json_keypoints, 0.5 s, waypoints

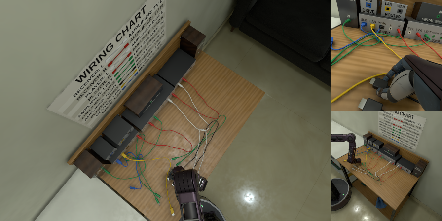R 132 -476 12, 45 22 -86, 45 -89 0, 9, tips 13 23 105, 13 52 106, 6 37 60, -9 34 54, -18 33 49. Base. Camera 151 -558 1240, -3 -24 -97, -99 13 0
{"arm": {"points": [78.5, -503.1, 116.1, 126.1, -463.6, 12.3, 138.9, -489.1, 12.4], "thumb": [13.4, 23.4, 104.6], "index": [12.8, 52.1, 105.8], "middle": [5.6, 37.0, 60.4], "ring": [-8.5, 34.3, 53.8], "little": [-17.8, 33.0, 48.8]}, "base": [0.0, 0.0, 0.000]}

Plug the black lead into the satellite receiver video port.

{"arm": {"points": [59.2, -512.4, 119.2, 108.4, -476.5, 15.3, 117.4, -494.4, 15.3], "thumb": [13.2, 33.7, 102.0], "index": [14.3, 40.6, 102.1], "middle": [5.7, 37.0, 55.6], "ring": [-8.4, 34.2, 50.1], "little": [-17.3, 33.0, 45.1]}, "base": [0.0, -0.1, 0.000]}
